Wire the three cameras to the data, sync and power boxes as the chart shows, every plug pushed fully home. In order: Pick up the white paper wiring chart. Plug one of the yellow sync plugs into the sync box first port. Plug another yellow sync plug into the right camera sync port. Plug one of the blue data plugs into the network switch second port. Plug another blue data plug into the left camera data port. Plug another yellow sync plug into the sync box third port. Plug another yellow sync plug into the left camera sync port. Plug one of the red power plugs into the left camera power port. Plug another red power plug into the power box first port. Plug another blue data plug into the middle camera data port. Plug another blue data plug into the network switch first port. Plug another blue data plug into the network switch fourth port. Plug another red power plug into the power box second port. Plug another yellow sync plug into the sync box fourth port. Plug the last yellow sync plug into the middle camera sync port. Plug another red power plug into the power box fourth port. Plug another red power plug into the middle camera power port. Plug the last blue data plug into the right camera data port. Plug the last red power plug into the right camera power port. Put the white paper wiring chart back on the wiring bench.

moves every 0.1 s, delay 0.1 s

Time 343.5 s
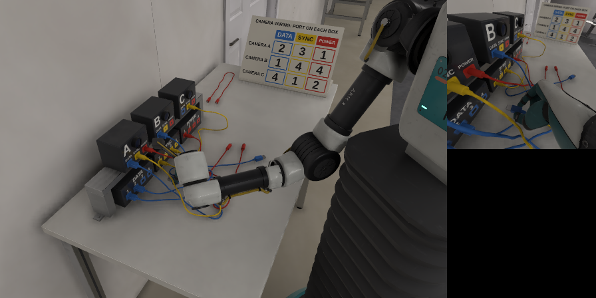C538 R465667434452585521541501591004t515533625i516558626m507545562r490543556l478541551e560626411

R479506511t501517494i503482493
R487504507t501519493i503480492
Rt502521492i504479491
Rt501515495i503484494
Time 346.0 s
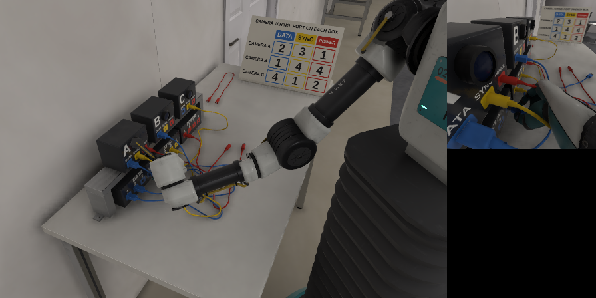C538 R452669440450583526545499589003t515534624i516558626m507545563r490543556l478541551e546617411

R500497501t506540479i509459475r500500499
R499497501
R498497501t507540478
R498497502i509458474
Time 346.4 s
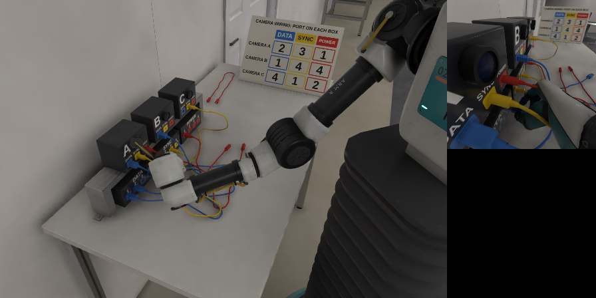C538 R451669440450583526545499589001t514536624i516558626m507545563r490543556l478541551e545616411

R499497502
R498497502
R498497501
R497497501
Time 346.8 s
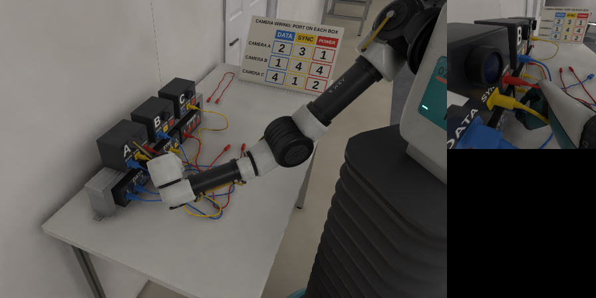C538 R450669441451583526545498589000t512537623i516560626m507545563r490543556l478541551e544615411

R496496502500500501500
hold
hold
hold
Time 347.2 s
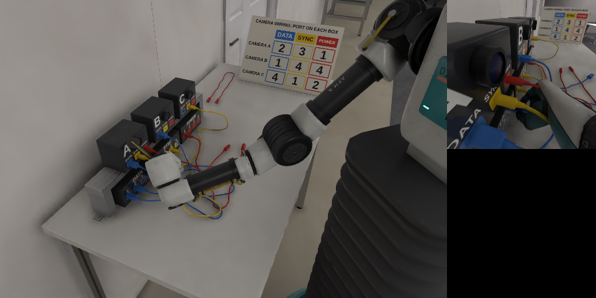C538 R450669441451583527546499589000t512538623i515560626m507545563r490543556l478541551e542614411

R497496503
R496497504
hold
hold
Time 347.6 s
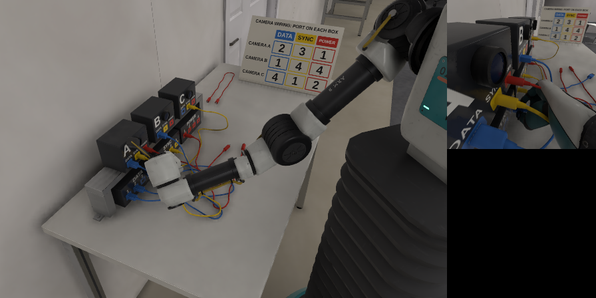C538 R450669441451583526546499589000t511538623i515560626m507545563r490543556l478541551e542613411

hold
R498496504
R498496505
hold
hold
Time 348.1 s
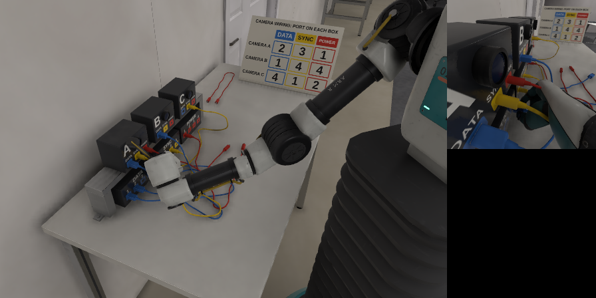C538 R449669441451583526546499589000t510538623i515560626m507545563r490543556l478541551e542613411

R501497503
R504497501t509536481i509458476
R504498501t508527488i507466483m500500502r500499502l500500501
Rt505507497i502487494m500497504r500499504l500499503
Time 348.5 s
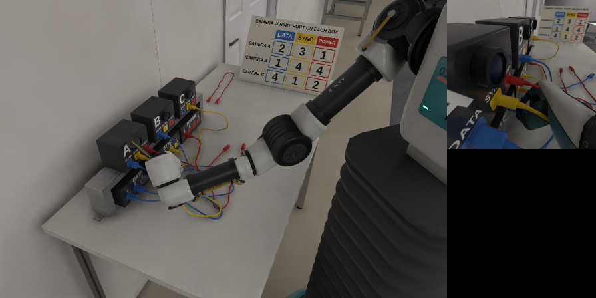C538 R450669441450583526545499589000t511537623i515560626m507545564r490543556l478541551e543615411

Rt504493501i500503499m499499509r500497507l501498507
R503497501t504491501i500506499r500498507l500499504
Rt503492502i499506500
Rt501495501i499505500m500500502l500500502
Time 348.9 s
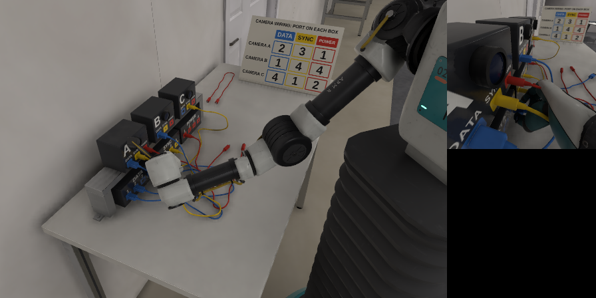C538 R449669441450583526545499589011t515529624i516564625m506544572r490540564l478540556e543615411

Rt500499500i499503500m500500502r500500502
R505497499
R509498498t500501500l501500501
R513499496
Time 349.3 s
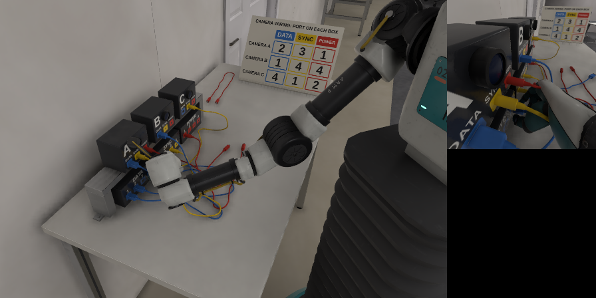C538 R451669440450583526545499589013t515528625i515567625m506544574r490540566l479539559e544616411

R516499495l500500501
R516499494i500499500
Ri500498500
R507499498
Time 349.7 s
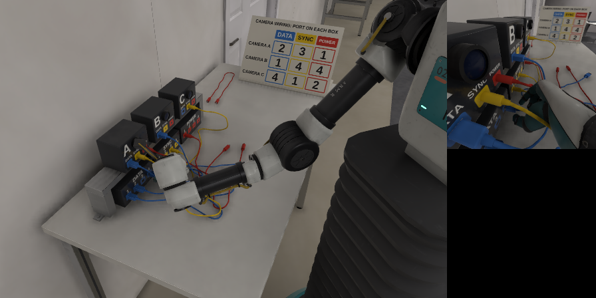C538 R455669439450583526545499589012t515528625i515566625m506544574r490540566l478539559e549619411

hold
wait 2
R503498500t499506500i500495500
hold
Rt500506500i501495500
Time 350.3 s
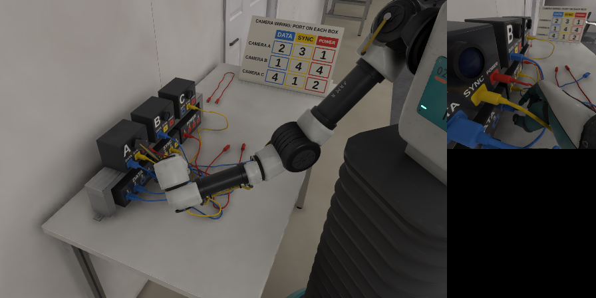C538 R455669439450583526545499589006t515532625i515562625m506544574r490540566l478539559e549619411

Rt500506500i500495500
Rt500505500i500495500
Rt500505500i500495500
Rt500506500i501495500
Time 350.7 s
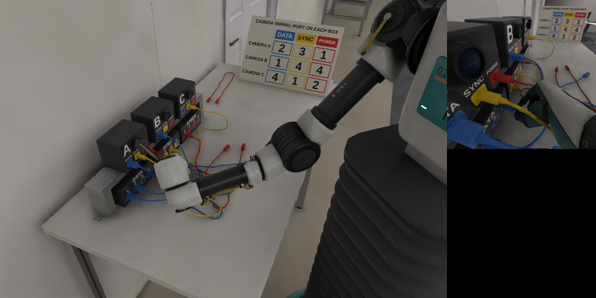C538 R455669439450583526545499589000t515538625i516557626m506544574r490540566l478539559e549619411

Rt500506500i500499500
Rt501506498i501494498
Rt501514495i502486495m500500498r500500498l501500498
Rt501511496i502487496m500500497r500500497
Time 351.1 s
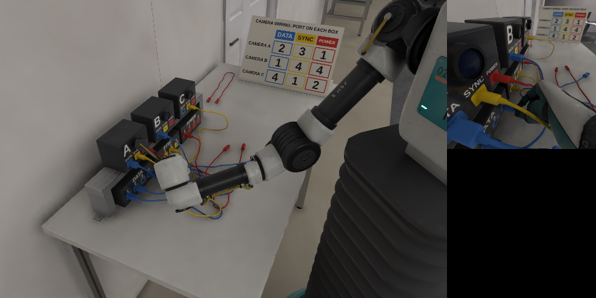C538 R455669439450583526545499589000t515541625i516556626m506544574r490540566l478539559e549619411

Rt501509497i502490497m500500497r500500497l500500497
Rm500500497r500500497
Rr500501498
hold
hold
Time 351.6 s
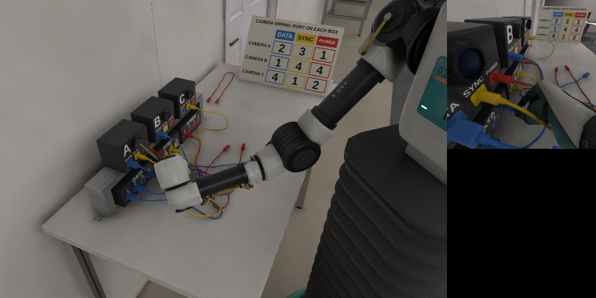C538 R455669439450583526545499589000t515540625i517555626m506544570r490541562l478539556e549619411

R502497500
R501496501
R500495501m500500501r500500501
R499495501
R498496502l501500501
R498497502
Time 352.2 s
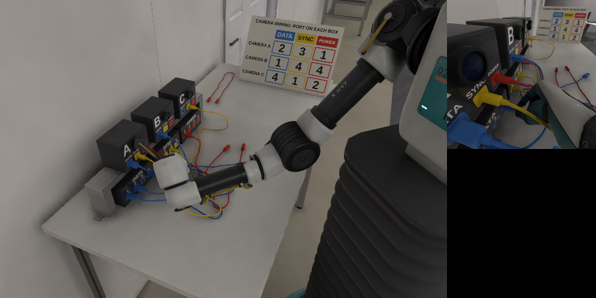C538 R454668439450583526545499589000t514543624i517553625m506544570r490541563l478539556e548618411

R498498502
R497498502
R497497503
R496498503
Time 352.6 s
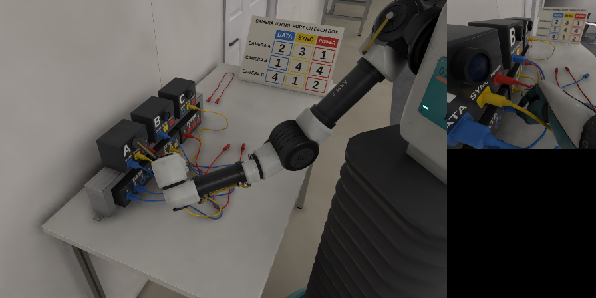C538 R454668439451583526545499589000t514543624i516553625m506544571r490541563l479539557e547618411

Rt502508497i501492497
Rt502510497i502490497l500500499
Rt502511496i502489496m500500499r500500499
Rt502512496i502488496
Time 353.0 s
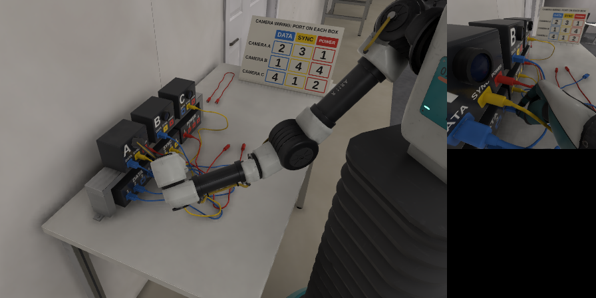C538 R454668439451583526546499589000t513543624i516553626m506544570r490541562l479539556e547617411

Rt503513495i502487495
R497497503t503514495i502486494m500500499
Rt504515494i503485493r499501499l500501499
R497496503t503516494i503483493
R496496503t503512495i502487495
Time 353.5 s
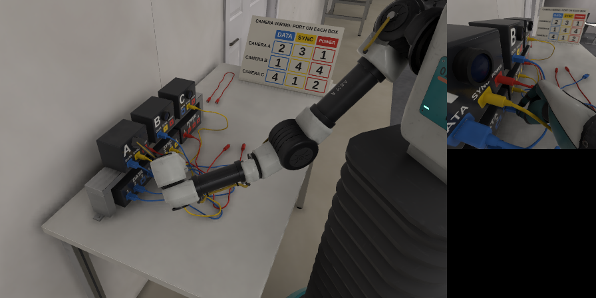C538 R454668439451583526546499589000t513544624i517553625m506544569r490541561l479540555e547617411

Rt502506498i501493498
Rm500500501r500500501l501499501
Rt503507498i502492497
Rt503509497i502490496
Rt503510497i502489496
Rt503511496i502488496
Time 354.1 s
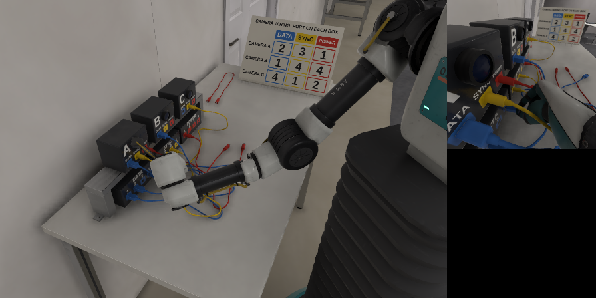C538 R454668439451583526546499589000t513544624i516553626m506544570r490541562l479540556e546617411

R497498503t503512495i502487495m500500499
R497500503t503513495i503486494r500500499l500500499
R496500504t503514495i503485494
R494499504t503515494i503484493
Rt502510497i501490496
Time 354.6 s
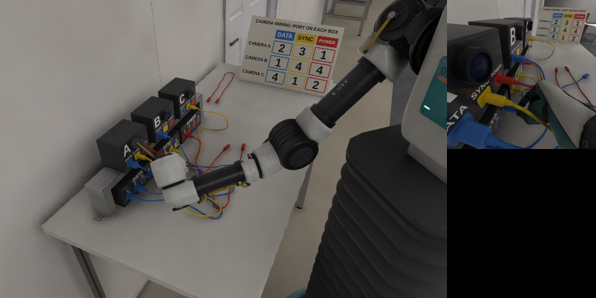C538 R454668439451583526546498589000t513544624i517553625m506544569r490541561l479540555e546617411

Rt503506498i501493498
Rm500500501r500500501l500500501
Rt503507498
Rt503509497i502491496
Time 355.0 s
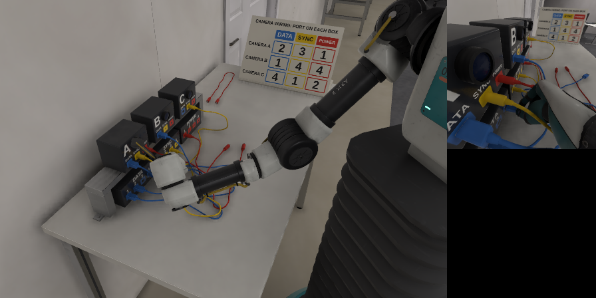C538 R453668439452583527546498589000t513543624i516553626m506544570r490541562l478540556e546617411

R496499504t503510497i502490496
R499499503t503511496i502488495
R502498501t503512496
R505498500t503510496i502489496m500500499r500500499
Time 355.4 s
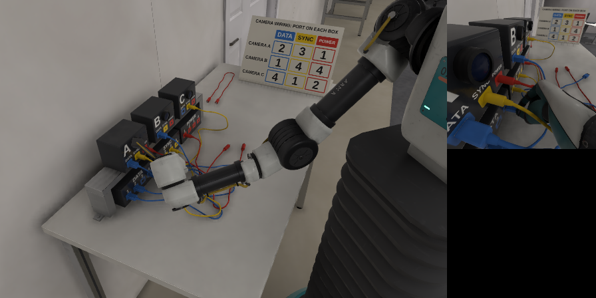C538 R454668439451583526545499589000t513544624i516553625m506544570r490541562l478540556e547617411

R506498499t503508497i502491497m500499500
Rt502499499i500499499m500500502r500500501l501500501
Rt502490500i499508500m500500504r500500502l501499502
Rt501487500i498511500m500500504l501499503
